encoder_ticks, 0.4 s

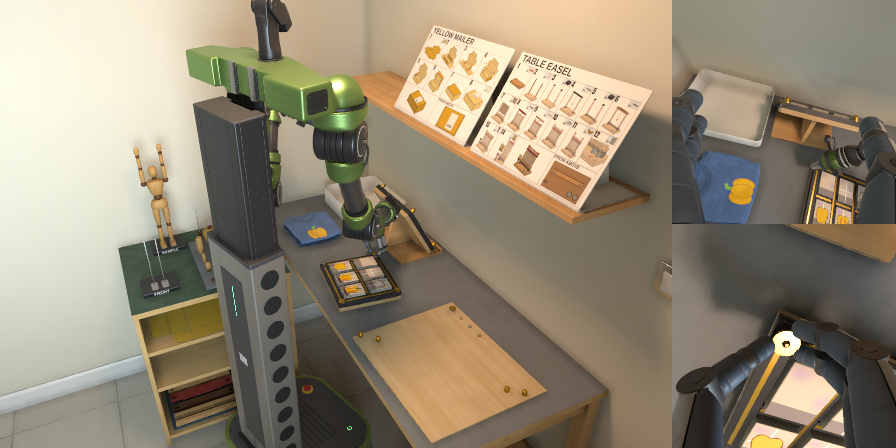R joints -30 19 58 40 -65 100, 494 92 51, 0 0 -100, 11 -99 0, 14, tips 0 -16 145, 12 15 147, -12 15 146. L joints 44 8 140 86 -112 83, 475 324 516, 82 -18 -55, -14 -98 11, 126, tips 0 75 145, 12 -74 147, -12 -74 147. Torso joints 746. Base. Camera -790 -1274 1268, 54 68 -50, 77 -64 -3
1707,2266,2711,2507,1304,3186,14,0,-16,145,12,15,147,-12,15,146,2548,2142,3637,3031,772,2995,126,0,75,145,12,-74,147,-12,-74,147,746,0,0,2048

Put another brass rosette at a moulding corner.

1707,2266,2711,2507,1305,3185,17,0,-19,145,12,18,147,-12,17,147,2548,2142,3637,3031,772,2996,126,0,75,145,12,-74,147,-12,-74,147,746,0,0,2048
